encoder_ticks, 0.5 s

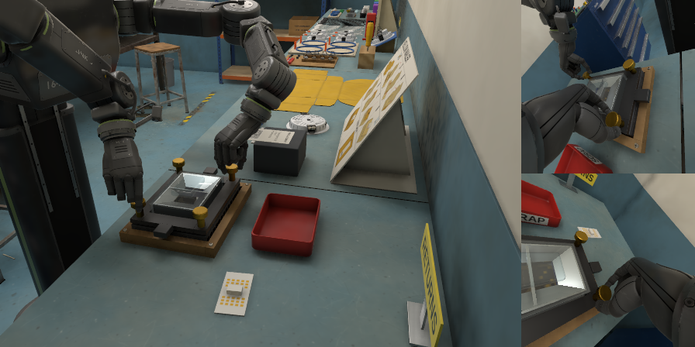R joints 118 23 -139 131 63 -76 150, 422 -155 76, 0 0 -100, 76 -65 0, 13, tips 12 21 104, 13 57 105, 5 36 62, -9 34 56, -18 33 49. L joints 88 27 -103 79 129 -65 -80, 500 41 77, 0 0 -100, 49 87 0, 13, tips 13 -21 105, 13 -56 106, 5 -36 62, -8 -34 56, -18 -33 50. Torso joints 659. Base. Camera 929 -600 473, -43 77 -47, 87 49 -1
3394,2311,468,3540,2767,1179,3759,13,12,21,104,13,57,105,5,36,62,-9,34,56,-18,33,49,3052,2354,878,2942,3511,1303,1137,13,13,-21,105,13,-56,106,5,-36,62,-8,-34,56,-18,-33,50,659,0,0,2048

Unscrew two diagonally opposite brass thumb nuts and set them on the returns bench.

3400,2561,417,3611,2436,1436,3234,0,13,36,100,14,42,100,5,36,59,-9,34,52,-18,33,47,3253,2408,603,3215,3235,1785,1945,0,14,-37,100,15,-41,100,5,-36,57,-8,-34,52,-18,-33,47,660,0,0,2048
